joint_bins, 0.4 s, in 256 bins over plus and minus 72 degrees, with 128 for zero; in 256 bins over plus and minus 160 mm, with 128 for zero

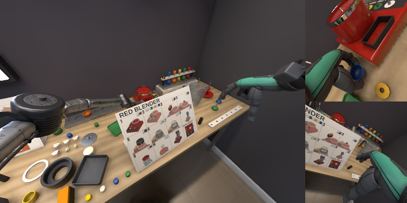R joints 18 62 16 134 74 -98 21, 380 -293 330, -1 0 -100, 97 26 0, 96, tips 15 -12 123, 23 106 124, 6 106 125, -10 40 66, -21 39 60. L joints 85 21 -118 57 63 -34 61, 662 146 22, 1 0 -100, -100 1 -1, 40, tips 15 -20 124, 24 -75 125, 6 -74 125, -10 -40 63, -21 -39 57. Torso joints 324. Base. Head 0 36. Camera 110 0 572, 78 0 -63, 0 -100 0

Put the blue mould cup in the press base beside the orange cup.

128 128 128 128 128 128 128 255 128 128 128 128 128 128 128 128 128 128 128 128 128 128 128 134 130 125 134 130 126 129 65 128 127 128 128 130 128 128 130 128 128 128 124 128 127 126 127 128 128 128 128 128
